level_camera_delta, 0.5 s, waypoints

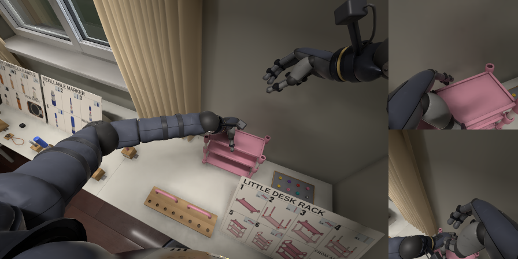R 190 279 351, -58 81 10, 18 0 98, 24, tips 15 27 124, 24 66 125, 6 66 125, -10 40 66, -21 39 59. L 175 604 405, 39 90 -18, -42 0 -91, 96, tips 15 13 123, 24 -106 124, 7 -106 126, -10 -40 64, -22 -40 58. Base. Camera 846, 0 80 60, 100 0 0

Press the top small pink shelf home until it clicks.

R500500500500500500501t500500500i500500500r500500500l500500499 L500483500500500500499t500496501i500504501m500504499r500500502l501501502 B500500500
